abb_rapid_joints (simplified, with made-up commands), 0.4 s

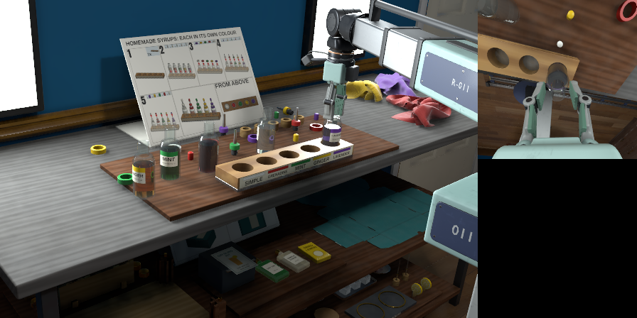R joints 112 91 109 117 0 -91 -37, -209 -635 134, 0 0 -100, -97 -25 0, 44. Torso joints 655. Base. Camera 900 277 588, -60 -69 -39, -77 64 5
MoveAbsJ [112.2,91.4,108.5,117.1,-0.1,-91.3,-36.7], v10, fine, tool0;
g_MoveTo 43.9;
Set_torso [655.0];
Set_base [0.0,0.0,0.0];

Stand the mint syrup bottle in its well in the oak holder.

MoveAbsJ [110.4,95.2,108.6,117.0,-0.1,-95.1,-34.5], v100, fine, tool0;
